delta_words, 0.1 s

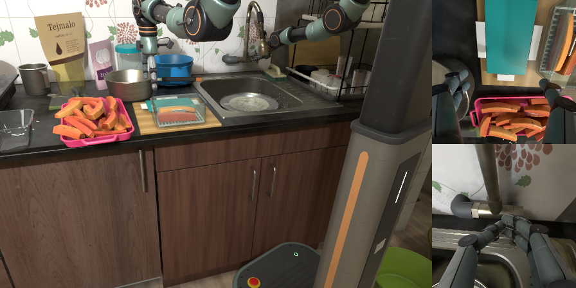R 195 323 1574, -37 52 77, 90 0 44, 0, tips 0 -5 145, 12 4 146, -12 2 145. L -214 307 1069, 0 100 0, 32 0 -95, 119, tips 0 69 146, 12 -67 147, -12 -67 147. Base. Camera 1238, 1 46 89, 100 -3 0

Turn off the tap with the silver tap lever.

R right 3 down 18 near 6 tipnear 3 tipright 1 open 1t500502499i500498499m500501500 L right 0 tipaway 0t500500500i500500500m500500500 B500500500
